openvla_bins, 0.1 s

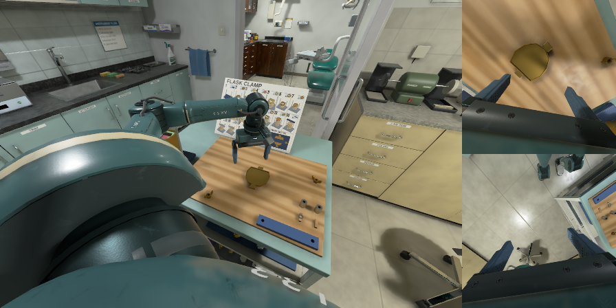R 428 175 88, 0 76 65, -64 -50 59, 110. L 75 15 616, 0 76 65, -98 13 -15, 110. Base. Head 50 40. Camera 516, 0 -76 -65

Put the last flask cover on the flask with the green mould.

128 128 128 128 128 128 255 137 136 132 128 128 128 255 128 128 128 128 128
